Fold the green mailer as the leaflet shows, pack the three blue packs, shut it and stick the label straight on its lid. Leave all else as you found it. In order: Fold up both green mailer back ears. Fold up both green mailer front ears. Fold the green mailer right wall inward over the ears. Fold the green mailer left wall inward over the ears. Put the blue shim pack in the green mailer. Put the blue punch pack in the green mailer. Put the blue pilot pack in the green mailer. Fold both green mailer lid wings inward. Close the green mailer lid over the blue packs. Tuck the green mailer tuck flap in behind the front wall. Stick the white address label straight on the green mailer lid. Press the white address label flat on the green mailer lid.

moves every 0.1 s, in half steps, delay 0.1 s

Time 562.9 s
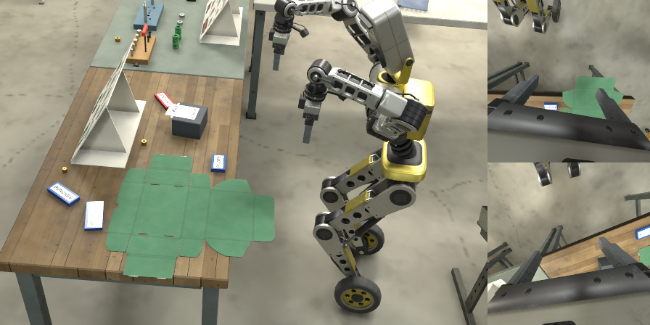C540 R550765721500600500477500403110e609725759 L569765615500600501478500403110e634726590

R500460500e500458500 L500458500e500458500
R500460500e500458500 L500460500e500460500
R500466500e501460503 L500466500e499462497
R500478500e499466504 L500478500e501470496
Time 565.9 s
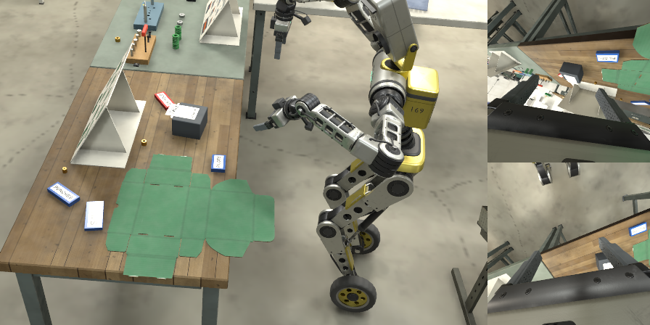C540 R550755721500600500477500403110e609714760 L535776658447552567432521430110e615764573

L509428654537534564500e432562526
L518412641533532573500e433550531
L516412605521526580500e441534533
L506424562510514582500e459520525
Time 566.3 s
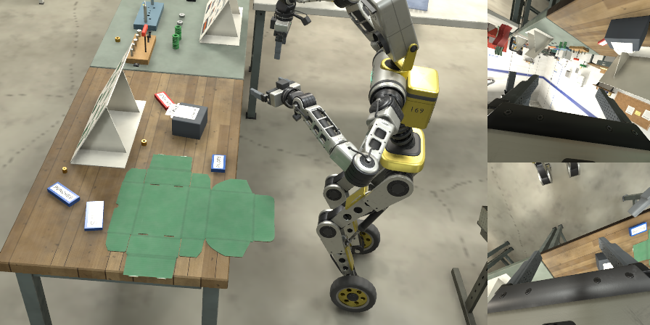C540 R550755721500600500477500403110e609713760 L537761685450513585414500449110e601775580

L494438530498502581500e472510517
L485452511490494578500e482504509
L480460501486490578500e487502508
L482470495480490579500
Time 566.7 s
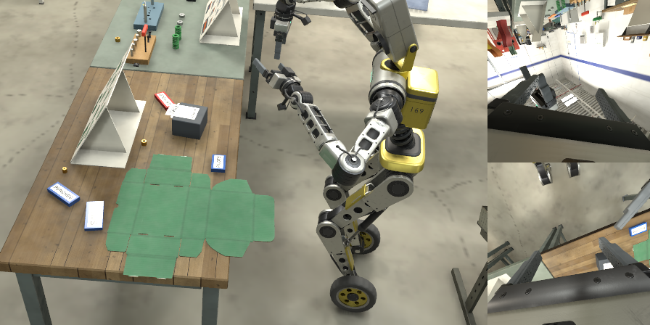C540 R550755721500600500477500403110e609714760 L535748691452483586433444451110e597776583

L486478493476488578500
L490484493473488578500
L500488500469492581500e492492504
L513488506466496586500e493490503
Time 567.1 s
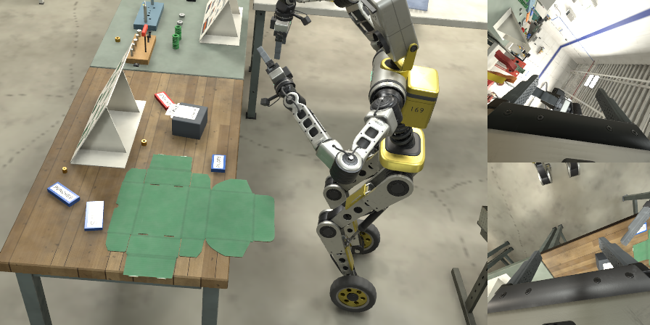C540 R550755721500600500477500403110e609714760 L533744690458473587474412460110e595775584

L527488514463500593500
L545486519461506607500
L567488522458514622500
L586490520457522630500e491474503
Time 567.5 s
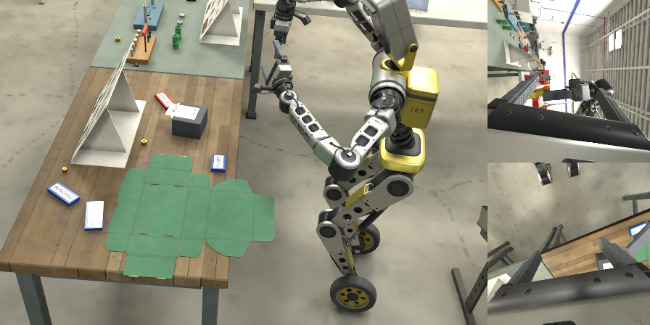C540 R550755721500600500477500403110e609714760 L543741694485476596554417488110e593772585

L593496513460528633500e491464503
L593506503464532628500e491462503
L585520495467536620500e494466505
L577532487468542611500e493464507
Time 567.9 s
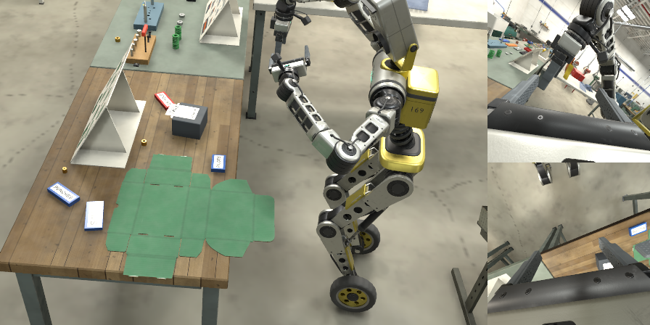C540 R550755721500600500477500403110e609714760 L560742695515501599597482485110e592765585

L566546482467546606500e488468511
L553562478465548597500e489464512
L541574475462550588500e488462514
L527580470457550577500e486462517
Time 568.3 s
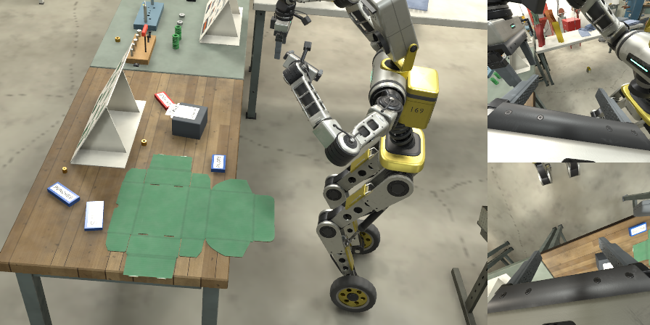C540 R550755721500600500477500403110e609714760 L573753691531543585575544450110e590757587

L516582470454548568500e484462520
L506580466453546558500e484462523
L500574464453544551500e486460524
L494564462456540543500e489460524
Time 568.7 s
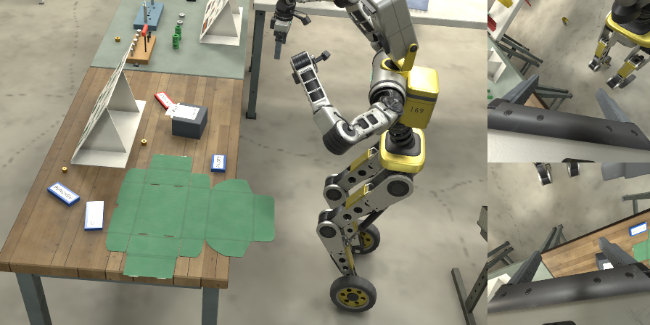C540 R550755721500600500477500403110e609714760 L576770683526581553527547416110e587749592

L490554462458536537500e490464522
L487544462463530530500e491472520
L486534467466526525500e493474517
L487524469471522521500e497474515
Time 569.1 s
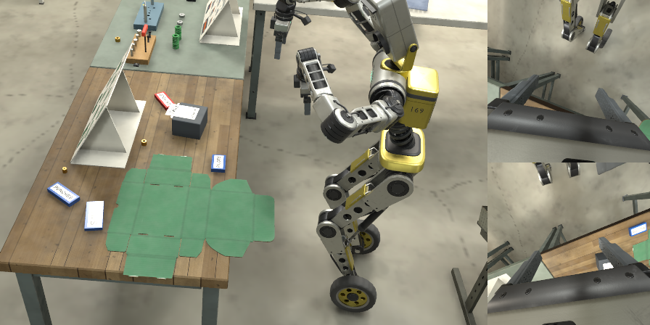C540 R550755721500600500477500403110e609714760 L574781675512597522494523403110e585743596

L489516473474518516500e498476513
L490512476479514513500e498484511
L491510482484510509500e500488507
L493506488490506508500
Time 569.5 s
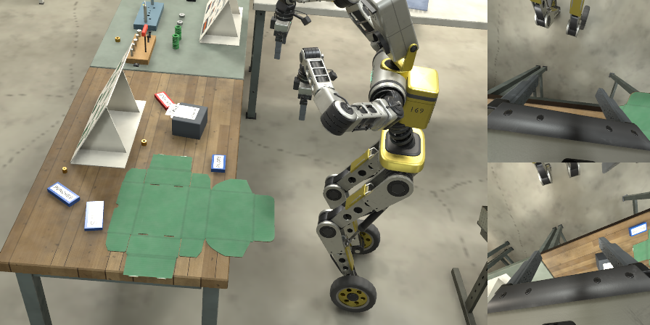C540 R550755721500600500477500403110e609714760 L571785670502600504479504402110e585739598

L497502493495504504500
hold
hold
R504504505
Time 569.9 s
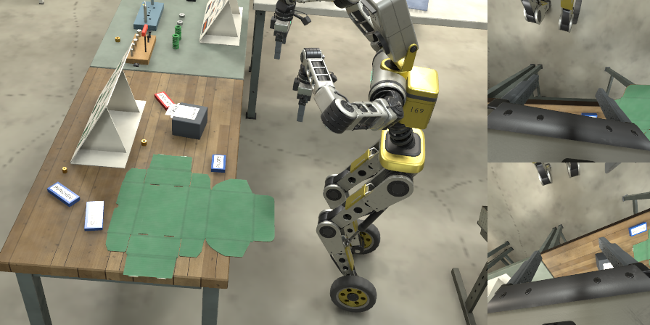C540 R550755721500600500477500403110e609714760 L570785668500600500477500403110e585739598

R528520526
R553536550
R565542564
R567544565e552488587
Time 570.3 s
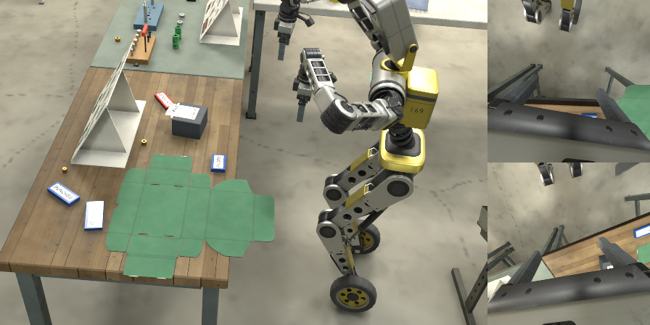C540 R557761728500600500477500403110e616711774 L570785669500600501477501403110e585739598

R566546562e552492579
R566546562e553500575
R566546562e553508572
R566546562e555514569
